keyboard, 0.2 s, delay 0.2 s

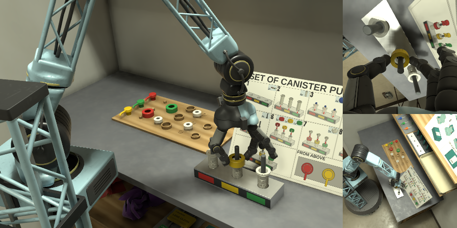R 121 678 967, 1 100 -1, 96 0 27, 42, tips 0 -34 176, 30 95 177, 0 31 178, -30 100 175. Camera 1637, -5 48 88, 100 10 0

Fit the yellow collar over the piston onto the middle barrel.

> x15
